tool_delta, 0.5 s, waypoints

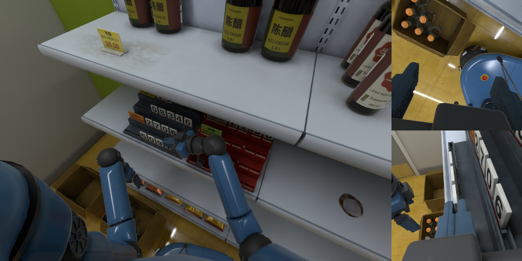R -116 576 409, -78 47 41, 46 0 89, 4. L -306 771 320, 0 100 0, 99 0 -15, 94. Base. Head 13 51. Camera 1556, 0 77 63, 100 0 0

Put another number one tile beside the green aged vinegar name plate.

R513501492500500500496 B500500500
